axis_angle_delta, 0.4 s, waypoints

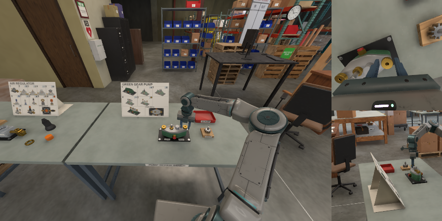R 574 80 90, 1 -3 -100, -19 -98 2, 41. Camera 10 159 647, 80 8 -60, 10 -99 0

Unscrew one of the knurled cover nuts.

position: 0.1 0.2 -0.2; rotation: 0.01 -0.02 -1.00 27.6
